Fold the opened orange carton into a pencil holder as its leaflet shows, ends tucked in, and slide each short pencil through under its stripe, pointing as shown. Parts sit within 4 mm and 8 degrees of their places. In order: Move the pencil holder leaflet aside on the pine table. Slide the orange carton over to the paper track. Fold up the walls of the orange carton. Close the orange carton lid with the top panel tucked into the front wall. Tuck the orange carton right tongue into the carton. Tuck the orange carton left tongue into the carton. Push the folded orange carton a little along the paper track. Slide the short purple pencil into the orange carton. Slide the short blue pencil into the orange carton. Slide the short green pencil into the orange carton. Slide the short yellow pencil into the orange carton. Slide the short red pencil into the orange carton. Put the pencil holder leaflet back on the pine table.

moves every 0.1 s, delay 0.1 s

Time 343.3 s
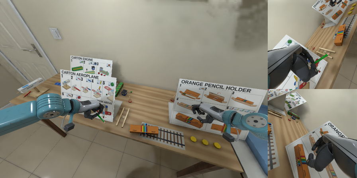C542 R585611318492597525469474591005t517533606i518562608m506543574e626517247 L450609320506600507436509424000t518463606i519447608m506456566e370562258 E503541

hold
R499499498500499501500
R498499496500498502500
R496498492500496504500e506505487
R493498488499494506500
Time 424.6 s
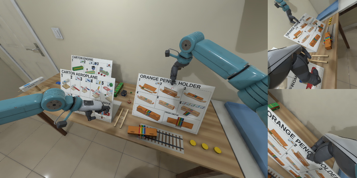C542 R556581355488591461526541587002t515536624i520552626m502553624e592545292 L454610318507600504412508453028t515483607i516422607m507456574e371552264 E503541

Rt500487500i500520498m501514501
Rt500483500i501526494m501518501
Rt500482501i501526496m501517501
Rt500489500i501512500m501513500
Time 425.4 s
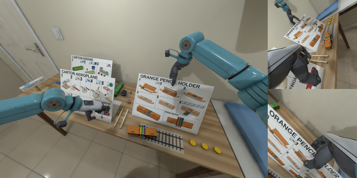C542 R556581355488591461526541587050t515514624i521580625m504579625e592545292 L454610318507600504412508453029t516483607i516422607m507456574e371552264 E503541

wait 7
R501495502
R502487507
R503479511
R503475513
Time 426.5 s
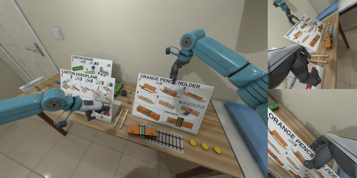C542 R557578357488591461526541587050t515514624i521580625m504579625e591543293 L454610318507600504412508453029t516483607i516422607m507456574e371552264 E503541

R502476505504500498500
R498478492510500496500
R494482477516499495500e532501484
R490488467519498495500e537504480
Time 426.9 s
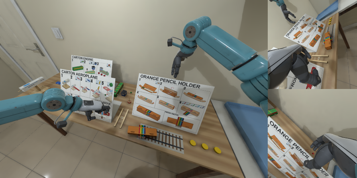C542 R557568357491595470528532591050t515514624i521580625m504579625e590539293 L454610318507600504412509453029t516483607i516422607m507456574e371552264 E503541

R487497460517494496500e535508479
R485509456512487498500e531513479
R483516454508480500500e528515478
R482519454507478500500e526515478
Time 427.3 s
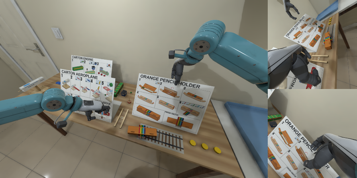C542 R551569342498600491516509598050t515514624i521580625m504579625e605542284 L454610318508600504412509453029t516483607i516422607m507456574e371552264 E503541

R484518459505480500500
R488515468503484500500
R492510479502489500500
R495506488501494500500
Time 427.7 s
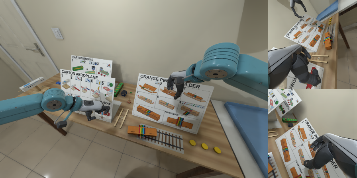C542 R546575326500600499490501599050t515514624i521580625m504579625e613547277 L454610318508600504412509453029t516483607i516422607m507456574e371552264 E503541

R497503495500497500500
hold
hold
hold
hold
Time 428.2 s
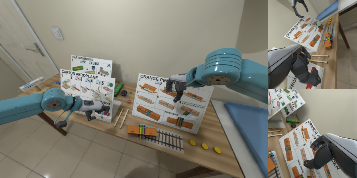C542 R544576324500600500486500599050t515514624i521580625m504579625e614548276 L454610318507600504412508453029t516483607i516422607m507456574e371552264 E503541

hold
hold
R500500499
hold
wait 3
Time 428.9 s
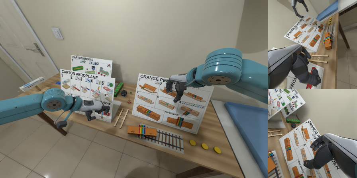C542 R544576324500600500486500599050t515514624i521580625m504579625e614548276 L454610318507600504412508453029t516483607i516422607m507456574e371552264 E503541

hold
hold
hold
hold
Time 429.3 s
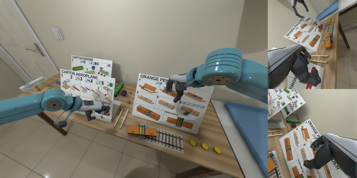C542 R544576324500600500486500599050t515514624i521580625m504579625e614548276 L454610318507600504412508453029t516483607i516422607m507456574e371552264 E503541

hold
hold
hold
hold
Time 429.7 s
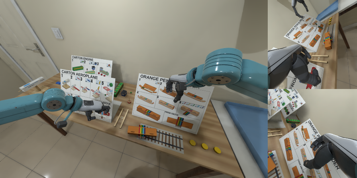C542 R544576324500600500486500599050t515514624i521580625m504579625e614548275 L454610318507600504412508453029t516483607i516422607m507456574e371552264 E503541

done
